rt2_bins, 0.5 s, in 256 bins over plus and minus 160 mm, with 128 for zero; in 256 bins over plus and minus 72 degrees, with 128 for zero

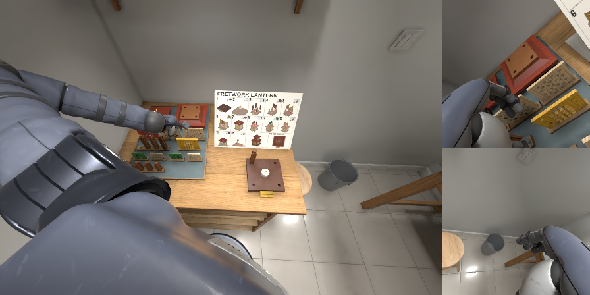R 529 -290 531, 0 0 -100, 100 0 0, 96, tips 15 -12 123, 21 106 124, 4 106 125, -13 107 122, -28 104 102. L 369 487 179, -3 6 -100, -83 -55 -1, 36, tips 15 -21 124, 24 -72 125, 6 -73 125, -10 -40 66, -21 -39 60. Base. Head 35 56. Camera 108 41 767, 46 32 -83, 58 -82 0

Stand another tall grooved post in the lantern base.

0 128 128 128 128 128 128 0 128 128 128 128 128 128 128 128 128 128 128 128 128 128 128 87 214 128 124 126 129 158 128 128 128 128 128 128 128 128 128 128 128 128 128 128 128 128 128 128 128 128
